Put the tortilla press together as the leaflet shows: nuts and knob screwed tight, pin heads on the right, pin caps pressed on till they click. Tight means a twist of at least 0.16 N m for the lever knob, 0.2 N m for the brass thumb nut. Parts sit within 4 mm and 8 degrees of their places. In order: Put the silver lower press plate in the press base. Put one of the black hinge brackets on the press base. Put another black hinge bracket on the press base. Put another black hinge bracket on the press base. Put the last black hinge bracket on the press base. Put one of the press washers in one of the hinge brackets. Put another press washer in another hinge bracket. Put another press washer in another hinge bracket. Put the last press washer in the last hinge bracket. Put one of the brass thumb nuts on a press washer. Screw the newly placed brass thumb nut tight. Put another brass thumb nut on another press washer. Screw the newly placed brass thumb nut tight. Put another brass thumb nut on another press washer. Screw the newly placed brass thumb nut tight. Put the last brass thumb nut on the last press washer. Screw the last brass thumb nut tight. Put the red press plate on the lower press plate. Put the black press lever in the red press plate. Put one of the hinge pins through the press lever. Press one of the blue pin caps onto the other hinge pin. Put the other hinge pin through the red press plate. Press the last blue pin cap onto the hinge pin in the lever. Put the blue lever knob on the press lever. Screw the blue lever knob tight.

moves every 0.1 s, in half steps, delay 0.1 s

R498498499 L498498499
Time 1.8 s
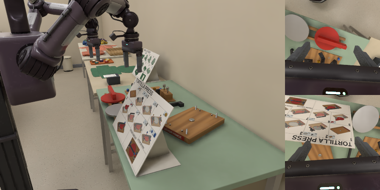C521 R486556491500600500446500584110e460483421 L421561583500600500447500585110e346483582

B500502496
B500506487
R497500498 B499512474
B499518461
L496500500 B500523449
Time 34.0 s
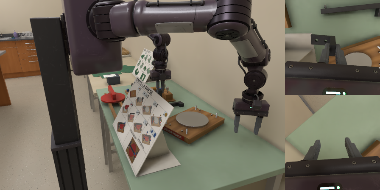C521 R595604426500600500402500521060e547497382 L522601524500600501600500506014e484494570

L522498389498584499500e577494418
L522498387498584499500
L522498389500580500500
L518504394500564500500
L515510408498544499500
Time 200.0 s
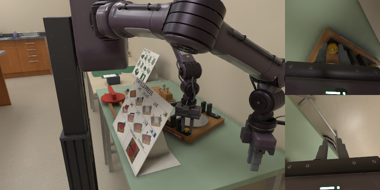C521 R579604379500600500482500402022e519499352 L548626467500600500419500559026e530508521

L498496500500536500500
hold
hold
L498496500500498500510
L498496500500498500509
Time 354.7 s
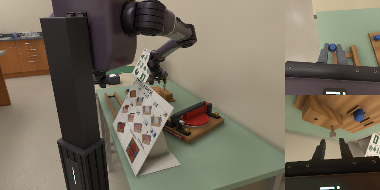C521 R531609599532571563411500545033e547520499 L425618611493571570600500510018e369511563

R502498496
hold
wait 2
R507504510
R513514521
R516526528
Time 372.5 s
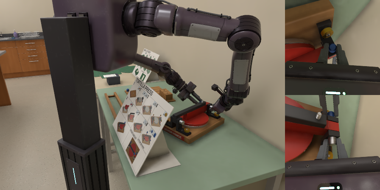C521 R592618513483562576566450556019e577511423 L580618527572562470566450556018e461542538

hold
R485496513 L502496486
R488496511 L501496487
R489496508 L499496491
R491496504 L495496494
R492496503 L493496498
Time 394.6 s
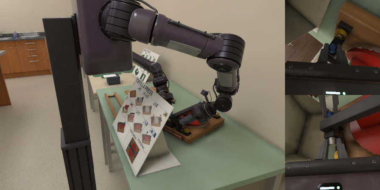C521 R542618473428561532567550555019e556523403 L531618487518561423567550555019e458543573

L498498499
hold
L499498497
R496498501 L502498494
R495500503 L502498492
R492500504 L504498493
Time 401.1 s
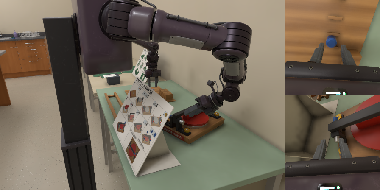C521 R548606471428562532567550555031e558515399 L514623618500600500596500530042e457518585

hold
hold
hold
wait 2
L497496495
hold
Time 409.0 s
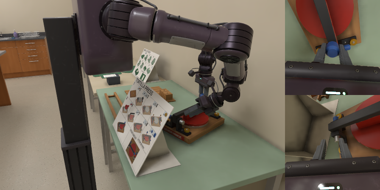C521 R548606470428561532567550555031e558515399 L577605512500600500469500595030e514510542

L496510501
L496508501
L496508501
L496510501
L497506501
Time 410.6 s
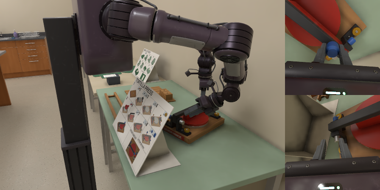C521 R548606470428561532567550555031e558515399 L577608512500600500544500590030e515507541

L495498503500610500500
L496498501500610500500e509470480
L496498501500610500500
L496498501500610500500e507488485
L495498503500610500500e502500492
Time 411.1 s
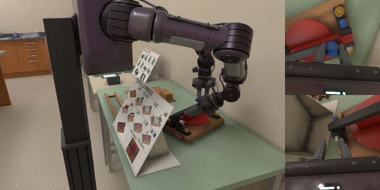C521 R548606470428561532567550555031e558515399 L577608513500600500600500506030e517500538

L497498501500610500500e504508493
L497498501500610500500e505506491
L496498501500610500500e504506493
L495498503500612500500e504506495
L495498503500610500500e500502494
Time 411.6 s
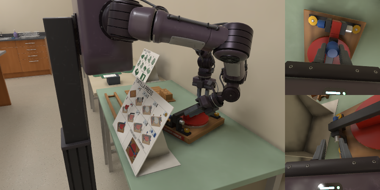C521 R548606470428561532567550555031e558515399 L577608513500600500554500416030e517500538

L497498501500610500500e503504490
L497496501500612500500e502506492
L497496501500610500500e502506492
L496498501500610500500e504504493
L496498501500610500500e504506495
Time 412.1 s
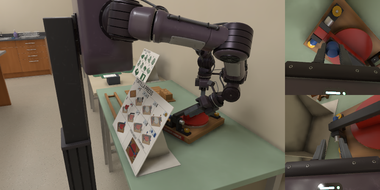C521 R548606470428561532567550555031e558515399 L577608513500600500454501411030e517499538

L496498501500612500500e504506495
L496498501499612502500e503506490
L496498501500610500500e502502492
L496496501500602500500e502504494
L497498501500564500500
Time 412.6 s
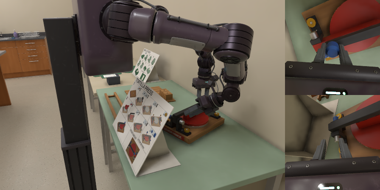C521 R548606470428562532567550555031e558515399 L577608513501600501400501494030e517499538

hold
hold
L496496501500500500500
L496496501500500500512
hold
hold
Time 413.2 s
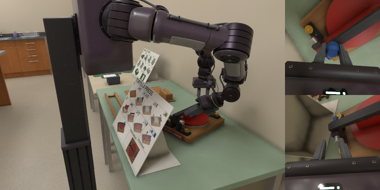C521 R548606470428561532567550555031e558515399 L577608513500600500400500504035e517499538

hold
L497500501500494500500
L497502501500458500500
L496502501500418500500
L495502503500400500500
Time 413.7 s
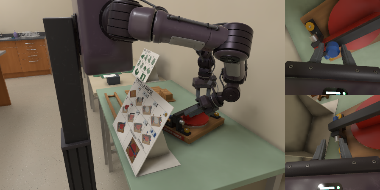C521 R548606470428561532567550555031e558515399 L577608513500600500404500472042e516502539

L495502503500396500500
L496502501500396500500
L496500501500396500500
L496500501501398498500
L496500501501398498500
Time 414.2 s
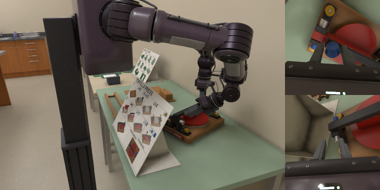C521 R548606470428561532567550555031e558515399 L577609513500600500471500404042e515510541

L496498501500398500500
L497498501500398500500
L497498501500396500500
L496498501500398500500
L496500501500398500500
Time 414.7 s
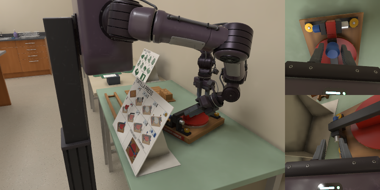C521 R548606470428561532567550555031e558515399 L577609513500600500556500417042e514515542

L496500501500396500500
L496498501500396500500
L496498501501398498500
L496498501500398500500e503504490
L496498501500404500460
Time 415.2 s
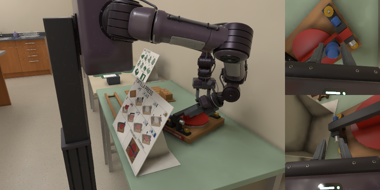C521 R548606470428561532567550555031e558515399 L577609513500600500600500500042e512521542

L498496499500440500460
L496500501500480500460
L496498501500498500460
L496498501
hold
L496498501501508498500
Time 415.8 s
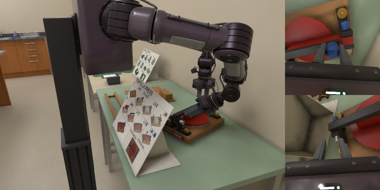C521 R548606470428561532567550555031e558515399 L577609513500600500593500536031e512521542

L496498501500546500500
L497498501500588500500
L498498499501608498500
L496498501500610500500e511476491
L496498501500610500500
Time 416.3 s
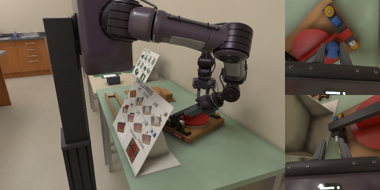C521 R548606470428561532567550555031e558515399 L577609513500600500596500471031e513517542

L496498501500612500500
L496498501500612500500
L496498501500610500500
L496498501500610500500
L497498501500610500500
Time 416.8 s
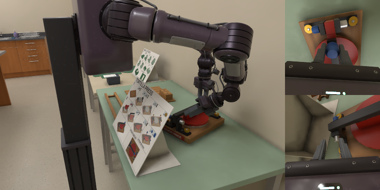C521 R548606470428561532567550555031e558515399 L577609513500600500532500405031e514512541

L496498501500610500500e509472486
L496498501500610500500
L497498501500610500500
L497498501500610500500
L497498501500610500500
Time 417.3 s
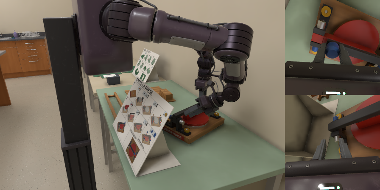C521 R548606470428561532567550555031e558515399 L577609512500600500426500433031e516503539

L496498501500610500500e505484485
L496498501500610500500
L496498501500602500500
L495498503500564500500
hold
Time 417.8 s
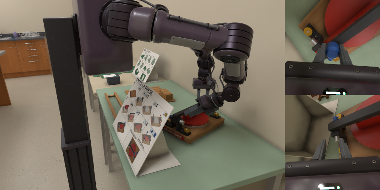C521 R548606470428561532567550555031e558515399 L577609513500600500403500524031e517497536

L497498501
hold
L497498501500500500511
hold
hold
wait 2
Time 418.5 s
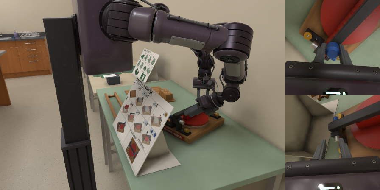C521 R548606470428561532567550555031e558515399 L577609513500600500404500528033e517497536

hold
L496498501500492500500
L496498501500454500500
L496498501500412500500
L496498501500394500500
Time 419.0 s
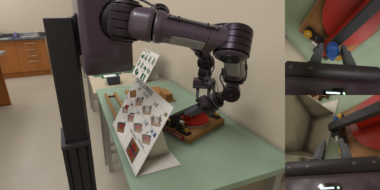C521 R548606470428561532567550555031e558515399 L577609513500600500401500513042e517498537

L497498503500392500500
L497500503500392500500
L496500501500390500500
L496498501500390500500
L496498501500392500500
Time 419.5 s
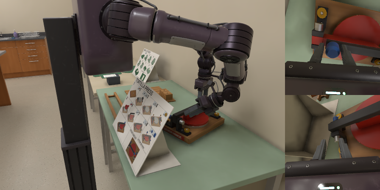C521 R548606470428561532567550555031e558515399 L577609513500600500446500416042e515508541

L496498501500392500500
L496498501500390500500
L496500501500390500500
L496500501500392500500
L496498499500392500500
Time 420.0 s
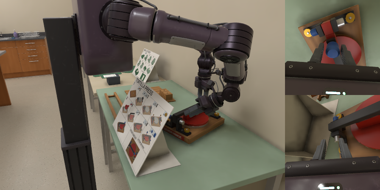C521 R548606470428561532567550555031e558515399 L577609513500600500546500411042e513515542

L498498499502392501500
L497498501502392501500
L496498501500390500500
L496500501500390500500
L496498501500400500460e501504492
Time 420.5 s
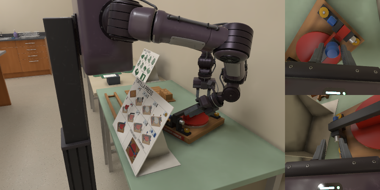C521 R548606470428561532567550555031e558515399 L577609513500600500600500495042e512521542

L496498501501438498460
L497496501501478498460
L496498501500496500461
hold
hold
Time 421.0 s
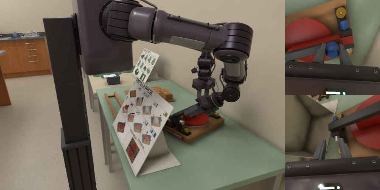C521 R548606470428561532567550555031e558515399 L577609513500600500594500533030e512521542

L496498501500508500500
L496498501500548500500
L496498501500590500500
L496498501500608500500
L496498501500610500500e511474491
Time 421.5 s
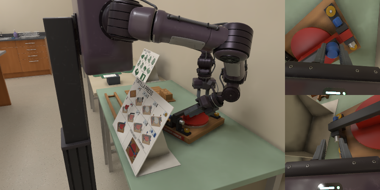C521 R548606470428561532567550555031e558515399 L577609513500600500597500477030e513518542

L496498501500612500500
L496498501500612500500
L496498501500612500500
L496498501500612500500
L496498501500612500500
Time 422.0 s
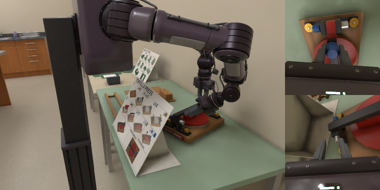C521 R548606470428561532567550555031e558515399 L577609513500600500537500407030e514512542

L496498501500612500500
L497498501500610500500
L497498501500610500500
L496498501500612500500
L496498501501612498500
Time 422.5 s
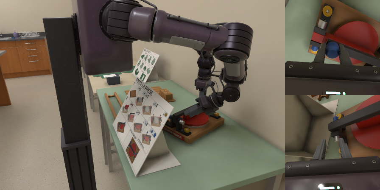C521 R548606470428561532567550555031e558515399 L577609513500600500429500430030e516504539

L497498501501612498500
L497496501500612500500e507490483
L497496501500610500500
L496498501500602500500e505490485
L496498501500564500500
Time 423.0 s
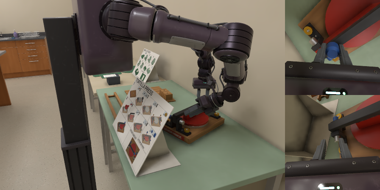C521 R548606470428561532567550555031e558515399 L577609513500600500403500525030e517498537

L496498501500522500500
hold
hold
L497498501500500500512
hold
hold
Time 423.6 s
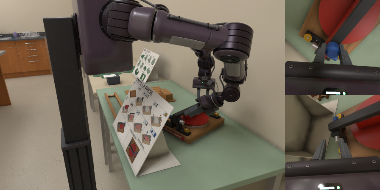C521 R548606470428561532567550555031e558515399 L577609513500600500406500535030e517498536

hold
hold
hold
L496498501500474500500
L496498501500430500500
L496498501501400498500
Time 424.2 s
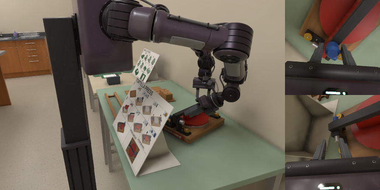C521 R548606470428561532567550555031e558515399 L577609513500600500402500520042e517500537

L495500503501390498500
L497498503500388500500
L496498501498388499500
L496498501500388500500
L496500501500388500500
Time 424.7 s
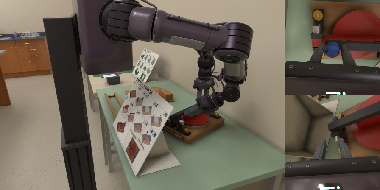C521 R548606470428561532567550555031e558515399 L577609513500600500434500425042e515508541

L496500499500388500500
L496498501500390500500
L497498501500390500500
L497498501500388500500
L496498501500390500500
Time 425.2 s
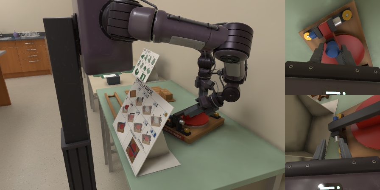C521 R548606470428561532567550555031e558515399 L577609513500600500533500406042e514515542

L496498501501390498500
L496500501500388500500
L496500501500388500500
L496498499500388500500e501508490
L496498501500390500500
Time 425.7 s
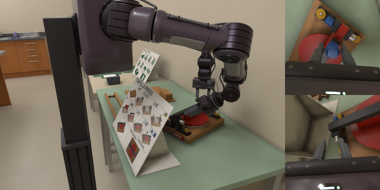C521 R548606470428561532567550555031e558515399 L577609513500600500599500483042e512520542

L497498501500414500460
L496500501500458500460
L496498499500490500460
hold
L496498501
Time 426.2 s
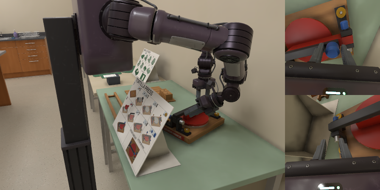C521 R548606470428561532567550555031e558515399 L577609513500600500594500533035e512522541

L496498501500502500469
hold
L496498501500500500500
L496498501500524500500
L496498501500570500500e508480494
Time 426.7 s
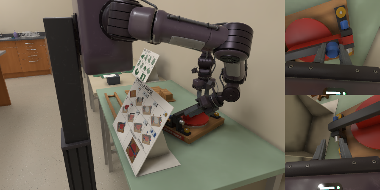C521 R548606470428561532567550555031e558515399 L577609513500600500595500530030e512521541

L496498501500600500500
L496498501500610500500
L496498501500610500500
L496498501500610500500
L497498501500612500500
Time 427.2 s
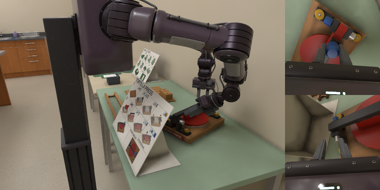C521 R548606470428561532567550555031e558515399 L577609513500600500580500440030e514515542

L497496501500612500500
L497496501500610500500
L496498501500610500500
L496498501500610500500
L496496501500610500500
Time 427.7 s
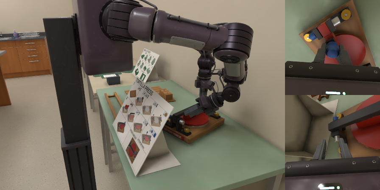C521 R548606470428561532567550555031e558515399 L577609513500600500487500401030e515509541

L496496501500612500500e510470482
L496498501500610500500
L496498501500610500500
L496498501500610500500
L497496501500610500500e505488485
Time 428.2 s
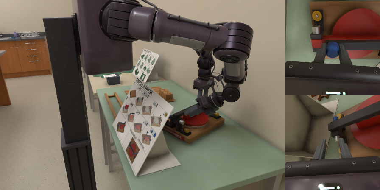C521 R548606470428561532567550555031e558515399 L577609513500600500407500463030e517500538

L497498501500610500500
L495498503500586500500
L496496501500540500500
L496496501500510500500
L496498501
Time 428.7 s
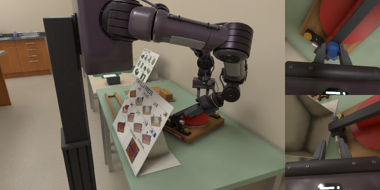C521 R548606470428561532567550555031e558515399 L577609513501600500405500532030e517497536

hold
L496498501499500502512
hold
hold
hold
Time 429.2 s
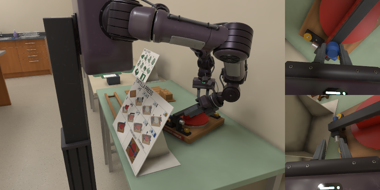C521 R548606470428561532567550555031e558515399 L577609513500600500405500533030e517497536

hold
hold
L497498501500480500500
L497500501500444500500
L497500503500418500500
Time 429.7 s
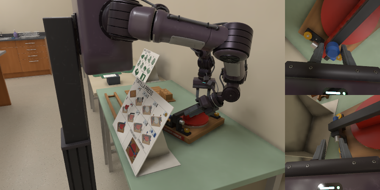C521 R548606470428561532567550555031e558515399 L577609512500600500401500513042e517499537

L495498503500412500500
L495498503501412498500
L496498501501412498500
L496498501500414500500
L497500501500414500500
